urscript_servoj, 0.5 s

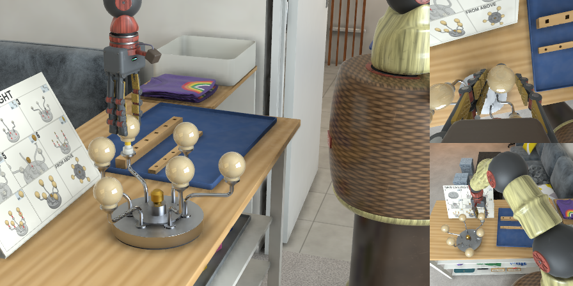R joints -12 33 29 73 1 45 40, 682 146 1056, 0 1 -100, -48 -88 0, 55. Torso joints 411. Base. Camera 436 1673 1602, 3 -93 -36, -100 -3 0
servoj([-0.2164, 0.5719, 0.5122, 1.2673, 0.0087, 0.7832, 0.7061])
rq_move(150)
set_torso([0.411])
set_base([0.000, 0.000, 0.0000])

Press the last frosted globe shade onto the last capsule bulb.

servoj([-0.2175, 0.6001, 0.5259, 1.2576, 0.0090, 0.7499, 0.4332])
rq_move(169)
set_base([0.000, 0.000, 0.0002])
